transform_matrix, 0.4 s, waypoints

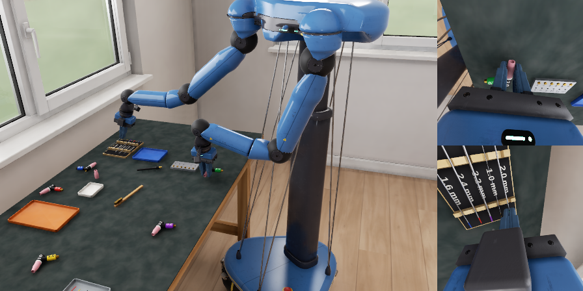R 504 -701 44, 19 -22 -96, 63 -72 29, 1. L 327 -135 41, -13 -10 -99, 57 -82 1, 18. Base. Camera 1024 1186 897, -45 -78 -44, -86 51 -3
right matrix: 0.754 0.629 0.192 0.504 0.657 -0.721 -0.219 -0.701 0.001 0.292 -0.956 0.044; gripper: 0.001
left matrix: 0.811 0.572 -0.127 0.327 0.563 -0.821 -0.098 -0.135 -0.161 0.008 -0.987 0.041; gripper: 0.018
base: 0.000 0.000 0.000

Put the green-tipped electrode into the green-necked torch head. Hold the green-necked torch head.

right matrix: 0.582 0.789 0.198 0.524 0.813 -0.562 -0.150 -0.608 -0.007 0.248 -0.969 0.064; gripper: 0.000
left matrix: 0.392 0.918 -0.064 0.364 0.906 -0.397 -0.145 -0.052 -0.159 -0.001 -0.987 0.061; gripper: 0.000
